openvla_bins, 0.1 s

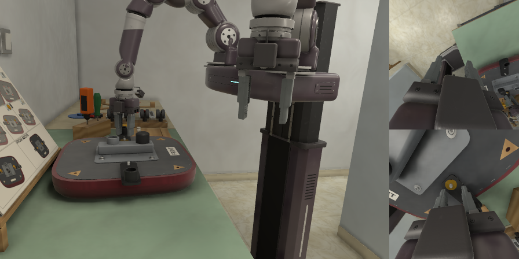R -252 8 1046, -5 97 23, -95 -11 28, 36. L 117 -27 498, -4 97 23, -93 -12 35, 58. Base. Camera 1156, 4 -97 -23

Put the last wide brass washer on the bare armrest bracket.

125 118 145 127 146 132 91 128 128 128 128 128 128 157 128 128 128
